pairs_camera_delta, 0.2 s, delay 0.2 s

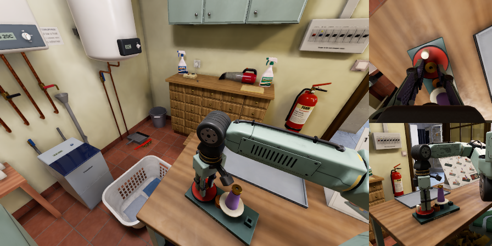R 72 214 479, 0 82 57, 86 -29 42, 31. Base. Camera 1355, 0 -83 -57

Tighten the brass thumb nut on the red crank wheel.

position x=+2 y=-2 z=+3 rotation rx=-0.1 ry=-46.0 rz=-32.0 grip=+11 | base forward=+0 left=+0 turn_left=+0.0
